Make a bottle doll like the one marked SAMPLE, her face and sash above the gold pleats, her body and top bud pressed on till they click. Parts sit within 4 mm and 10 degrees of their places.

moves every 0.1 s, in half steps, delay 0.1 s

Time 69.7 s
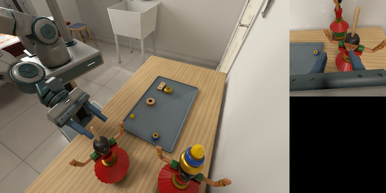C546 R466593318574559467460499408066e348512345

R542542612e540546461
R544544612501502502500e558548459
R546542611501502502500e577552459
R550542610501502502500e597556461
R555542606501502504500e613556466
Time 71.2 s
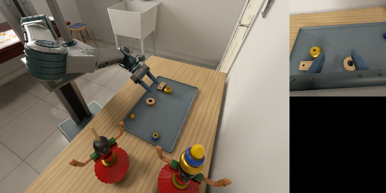C546 R514627398569563465455500411066e434555347

R561532568503502501500
R548526554
R537518540
R520508523500500500500
R507502508
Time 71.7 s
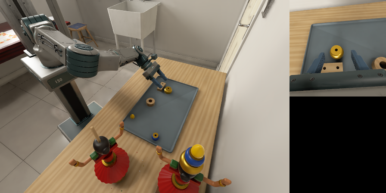C546 R526633411568564465454500411066e447562359

hold
hold
R514520491
R527540485
R530548482
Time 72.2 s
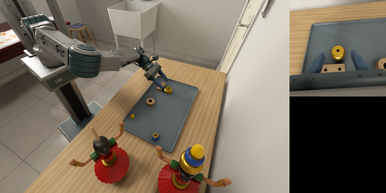C546 R528637410568564465454500411066e448565360

R527542485
R519532487
R512524492
R507512496
hold
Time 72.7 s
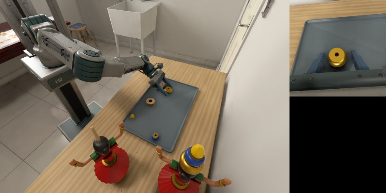C546 R533645407568564465454500411066e448569362

hold
R500498500500500500460
R500498500500500500460
R500500500500500500460
R500500500500500500490
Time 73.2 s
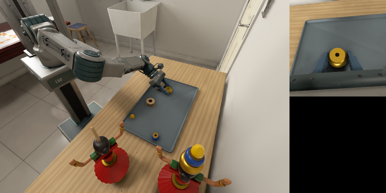C546 R533645407568564465454500411046e448569362

R500500500500500500490
R500500500500500500490
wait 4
R496470495
R489438487500502500500
R472420461500504500500
R454422433500508500500e444446441
R444426415500508500500
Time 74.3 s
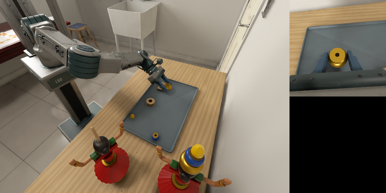C546 R529632402567564464453500412046e442559354

R440430408500510500500
R438432409500510500500
R438432409500510500500
R438430409500510500500e402442455
R440430409500510500500e399444462
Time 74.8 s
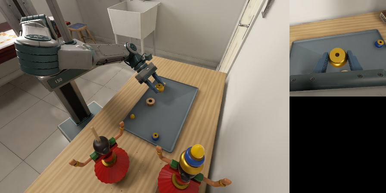C546 R514614378564564458445500416046e419543339

R438432409498510501500e397442471
R438432409498510501500e396440480
R438432411500510500500e392442488
R438432411500508500500e391444495
R438432409500508500500e391448503
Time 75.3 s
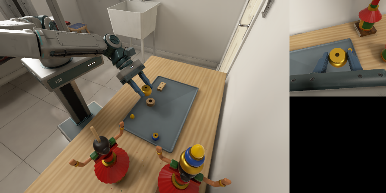C546 R497596354560564453438500421046e390528334

R438430409500510500500e394450511
R438432411500510500500e399454519
R438432411500510500500e405458524
R438432409500510500500e410462528
R440432410500510500500e420464531
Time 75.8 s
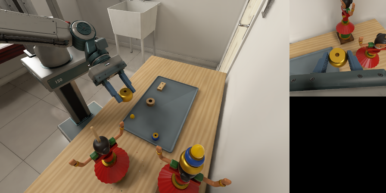C546 R481577330556564448432500427046e364516339

R445438419498508501500e432472529
R451446430498508501500
R459456442
R470466455499504498500
R483482476
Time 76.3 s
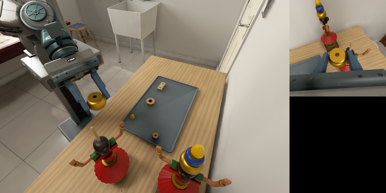C546 R469563311552564444427500431046e350510345

R493494492500502500500
R500500500
hold
hold
hold
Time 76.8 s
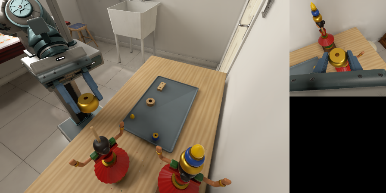C546 R467562309552564444426500432046e349510346

R505500477
R512500454e512516485
R514506442e515522482
R512510449e513522483
R507514470
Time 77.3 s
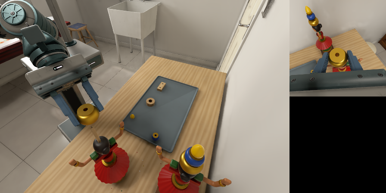C546 R470563299552564444427500432046e352513342

R502516487
R499518496
R500514500
hold
R500502500
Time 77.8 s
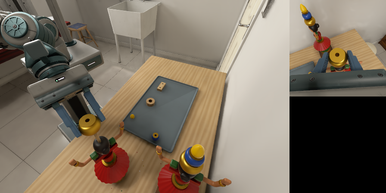C546 R470567297552564444427500432046e353516341

hold
hold
R500526500
R500552500
R500564500
R501558502e502538482
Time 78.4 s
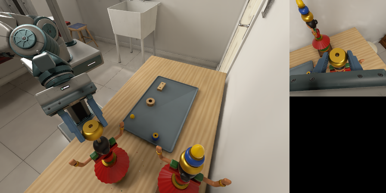C546 R470575297552564444427500432046e353520339

R501544502e501534485
R500532500500500500515e501524491
R500518500e501512496
hold
hold
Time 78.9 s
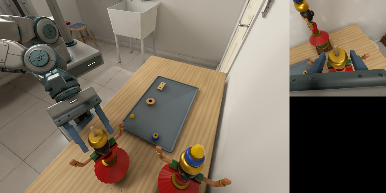C546 R470583297552564444427500432061e354525336

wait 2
R480490522
R461484547500502500500
R453496573500508500500e465488516
R466522587500514500493
R504550581499522498500
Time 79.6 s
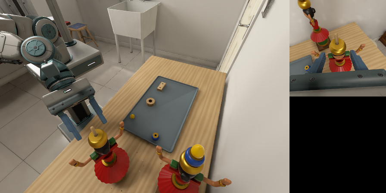C546 R463582308550564442424500435058e348523339

R539570567497530499500
R567580553497534499500
R574580545498534501500e661562465
R575578540498532501500e662572481
R576576538497532499500
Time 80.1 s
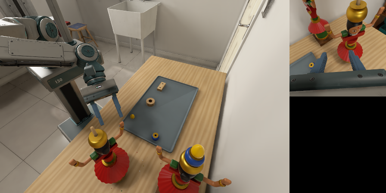C546 R475600324533562429409500458054e383537330

R580576536497532499500
R580576536497532499500
R578576537496530501500
R575572534496530501500
R568564532498528501500
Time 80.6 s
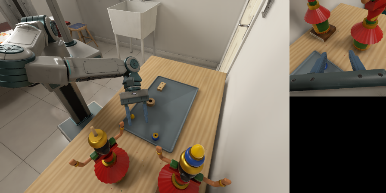C546 R496620333512560421401500485054e421556339

R558556527497524499500
R548546522497518499500
R535534518500512500500e554516541
R520518510500506500500e532498525
R507504502e511496509
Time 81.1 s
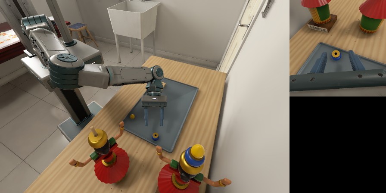C546 R509632340497559419400500503054e438564351

hold
hold
hold
hold
R501520483
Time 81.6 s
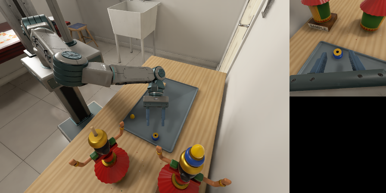C546 R509633340497558419400500504054e438564351

R500540468
R499548465
R499540471
R499532477
R499524484
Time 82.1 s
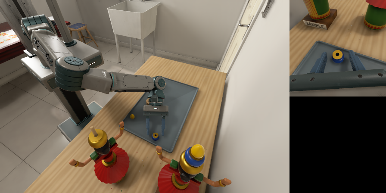C546 R509643332497558419400500504054e437570351

R499512492
hold
hold
R500500500500500500460
R500500500500500500460
R500500500500500500460
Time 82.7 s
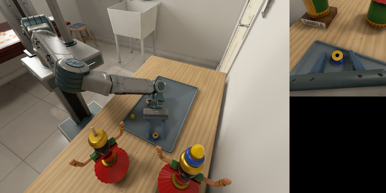C546 R509644331497558419400500504035e437571351

R500500500500500500490
R500498500500500500490
R500498500500500500490
hold
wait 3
R497468499
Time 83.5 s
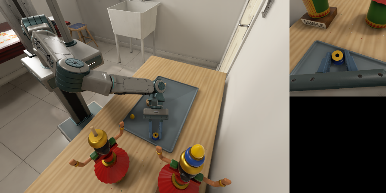C546 R509644331497558419400500504032e437570351

R494434496
R487402487500496500500
R480388479500492500500
R473378471500490500500e443420462
R471378470500488500500
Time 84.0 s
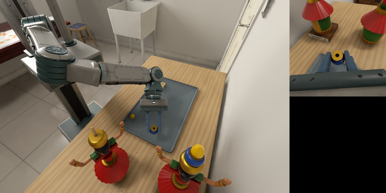C546 R505619327501558419400500498032e428553343

R473378469500488500500
R473380469500488500500
R470380466500488500500e427420484
R464382463500486500500e420426487
R459386459500484500500e410430490
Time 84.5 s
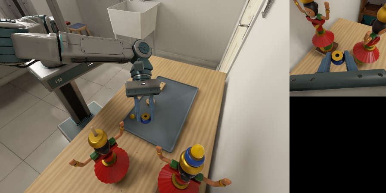C546 R497588318511558420401500486032e409532338

R454392452500480500500e400438492
R445404443500476500500
R436418435500474500500
R435440433500474500500
R438462436500474500500e386496500
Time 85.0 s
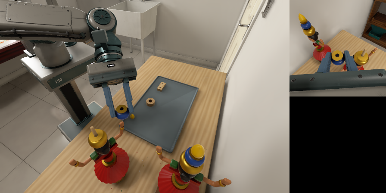C546 R483564303528559424406500466032e379518336

R448480446499478498500e403510499
R459490459499482498500e427512502
R478498478
R493500492498496501500
hold
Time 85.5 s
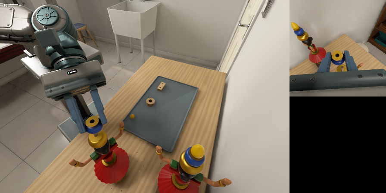C546 R474562294538558428412500453032e363520337

hold
R485504511502502499500
R473510520501500497500
R476514517501500497500
R489518506
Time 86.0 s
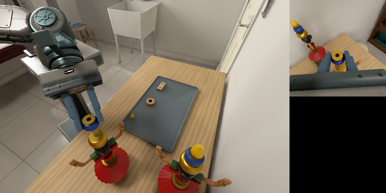C546 R470563297539558428412501453032e359520337

R500520500
R500516500
hold
hold
hold
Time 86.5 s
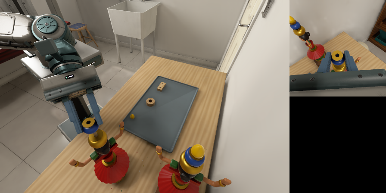C546 R470566297538558428411501454032e359522337

R501520502
R501538502e501526489
R500540500
R500530500500500500517
hold
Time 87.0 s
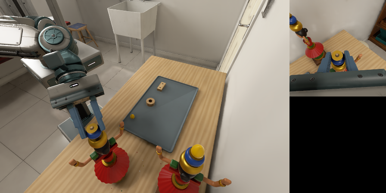C546 R470574297538558428411501454046e360526335

R500506500
hold
hold
hold
R487492532
R477492565
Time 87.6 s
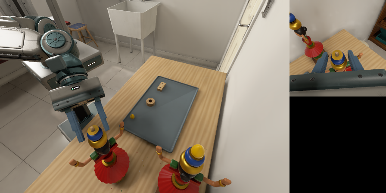C546 R470574297538558428411501454049e359526335

R483520592500498500500
R498556600501498502491e519518487
R512582599503496501500e545538478
R519592595503496501500e563550474
R521594594
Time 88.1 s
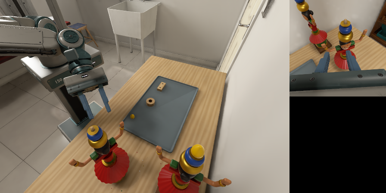C546 R468586321540559430413501452040e366531332

R521596592501496502500
R521596592501496502500
R521594592503496501500
R521594592503496501500e596582497
R520594590501496504500e596584503
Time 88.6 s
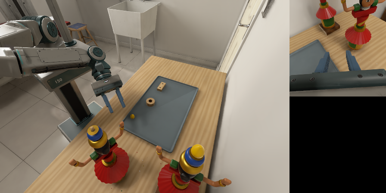C546 R473611346542560432414501449040e390548329

R517586583e593582513
R517576575501498502500
R512560559
R509544546502498499500
R506526523
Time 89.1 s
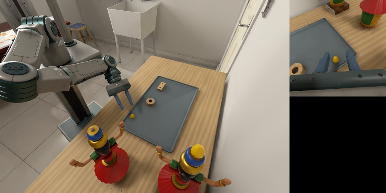C546 R477630365542561433415500447040e410566334

R501510508
hold
hold
R508520487
R514540474
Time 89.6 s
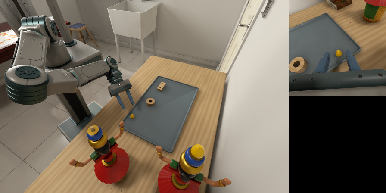C546 R477633367543561433416501446040e410567334

R515548470
R513542477
R511532482501498502500
R508520487
R504510492500500500500
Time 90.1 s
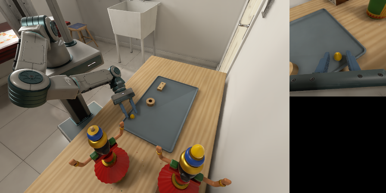C546 R481644360543561434416500446040e409570334

hold
hold
R500500500500500500460
hold
hold
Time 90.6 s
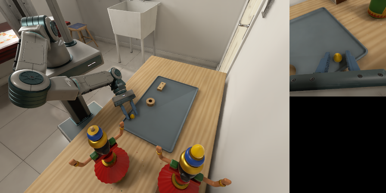C546 R481644360543561433416500446021e409571334

hold
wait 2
R499470498
R499438492
R497412473
R494402456500498500500
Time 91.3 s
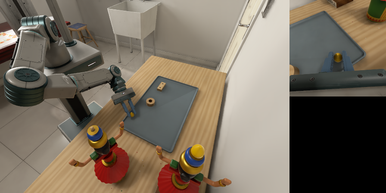C546 R481636359543561434416500446021e406563333

R493394443
R492394437500498500500
R493396435500498500500e420418493
R491396436500496500500e418426500
R491396436
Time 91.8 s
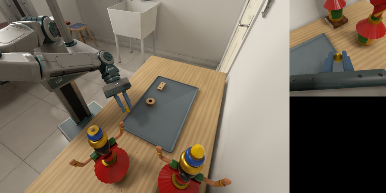C546 R479609343544562435417500444021e387540330

R493396435499498498500
R493396435499498498500
R490396434e434440522
R491400429498496501500e438452523
R491404425e442460522
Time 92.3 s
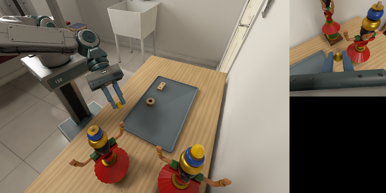C546 R477581326545561435418500443021e369523335

R489412417499496498500e450468521
R487424412e457478517
R486446410500496500500e467494509
R488468415e477506501
R491490429e486514496
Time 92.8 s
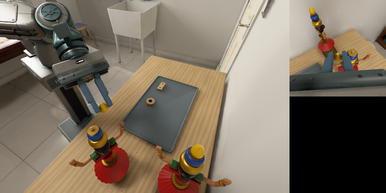C546 R475562304548562437420500440021e358519338

R492504446497498499500
R496508470
R498502488
hold
hold
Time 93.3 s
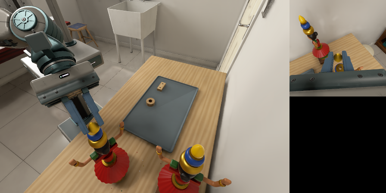C546 R474562294549561437421500439021e357521337

R487504513501500502500
R476508523499500504500
R479514520
R491518510499500503500
R498520501
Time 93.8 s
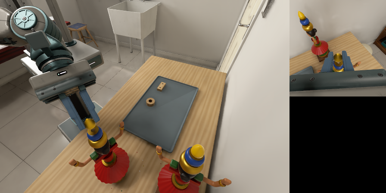C546 R470564297548561437421498439021e354520338

R500514500
R500508500
hold
hold
hold
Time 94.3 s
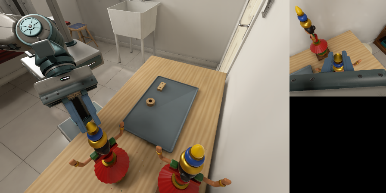C546 R470567297547561437421497439021e355521338

R500506500
R500512500
R500512500
R500514500
hold
hold
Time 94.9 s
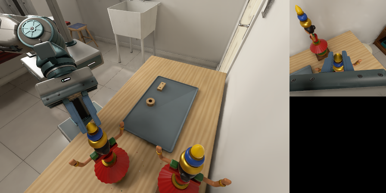C546 R470568297548560436421497439021e354522338

R500504500e501504497
R500496500e502500499
R500494500
hold
hold
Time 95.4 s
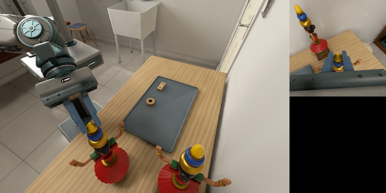C546 R470568297547562437421497439021e354522338

R500496500500500500514
hold
hold
hold
hold
R497500503
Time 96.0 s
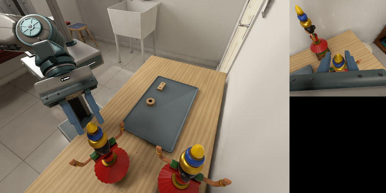C546 R470567297547562437421497439035e355522338

R484494520
R470484542
R455474562e456476525
R448470570e448474532
R446472571500500500500e445472538
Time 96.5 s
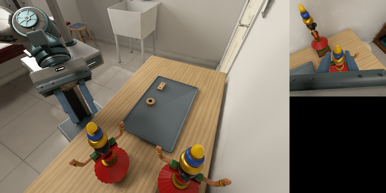C546 R463563307547562437421497439035e346517343

R448474570e450472538
R454476564e455476534
R461480553e462480532
R469486540e470488525
R478490529
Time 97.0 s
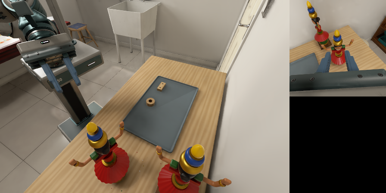C546 R450557323547561437421497439035e334511351

R489494516
hold
hold
hold
hold
